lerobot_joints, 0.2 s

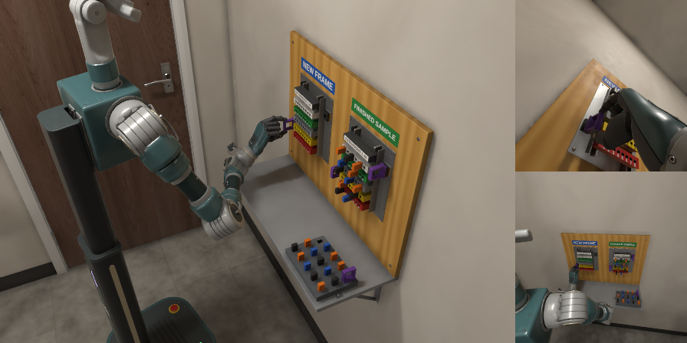R joints 22 25 -58 91 -101 -75 111, 588 -88 1108, 97 -24 2, -2 1 100, 19, tips 15 24 124, 15 72 125, 6 45 62, -10 43 56, -22 42 51. Torso joints 845. Base. Camera -281 -1131 1974, 46 64 -62, 80 -60 -3
{"j1.pos": 22.2, "j2.pos": 25.3, "j3.pos": -58.1, "j4.pos": 90.7, "j5.pos": -100.5, "j6.pos": -75.0, "j7.pos": 111.3, "grip.pos": 20, "thumb_x.pos": 15.2, "thumb_y.pos": 24.1, "thumb_z.pos": 124.2, "index_x.pos": 15.3, "index_y.pos": 71.6, "index_z.pos": 125.3, "middle_x.pos": 6.1, "middle_y.pos": 45.1, "middle_z.pos": 62.2, "ring_x.pos": -10.0, "ring_y.pos": 43.3, "ring_z.pos": 55.7, "little_x.pos": -22.1, "little_y.pos": 42.0, "little_z.pos": 50.5, "t1.pos": 845.0, "forward.pos": 0.0, "left.pos": 0.0, "turn_left.pos": 0.0}

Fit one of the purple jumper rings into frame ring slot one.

{"j1.pos": 22.6, "j2.pos": 25.1, "j3.pos": -57.9, "j4.pos": 90.2, "j5.pos": -100.3, "j6.pos": -74.8, "j7.pos": 111.5, "grip.pos": 4, "thumb_x.pos": 16.5, "thumb_y.pos": 40.8, "thumb_z.pos": 120.2, "index_x.pos": 17.4, "index_y.pos": 56.5, "index_z.pos": 122.2, "middle_x.pos": 6.2, "middle_y.pos": 45.2, "middle_z.pos": 62.1, "ring_x.pos": -10.2, "ring_y.pos": 43.5, "ring_z.pos": 55.6, "little_x.pos": -21.7, "little_y.pos": 42.0, "little_z.pos": 50.4, "t1.pos": 845.0, "forward.pos": 0.0, "left.pos": 0.0, "turn_left.pos": 0.0}
